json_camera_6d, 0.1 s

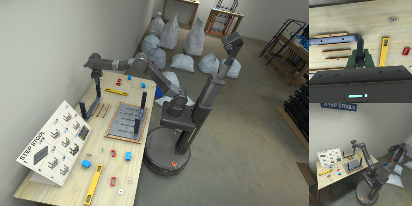R -484 -172 1339, -16 72 68, 13 -67 73, 18. Base. Camera 1047, 16 -71 -68
{"arm": {"position": [-0.484, -0.172, 1.339], "rotation": [-0.979, -0.201, -0.012, 0.129, -0.669, 0.732], "gripper": 0.018}, "base": [0.000, 0.000, 0.000]}

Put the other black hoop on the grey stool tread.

{"arm": {"position": [-0.484, -0.171, 1.340], "rotation": [-0.980, -0.201, -0.012, 0.128, -0.669, 0.732], "gripper": 0.000}, "base": [0.000, 0.000, 0.000]}
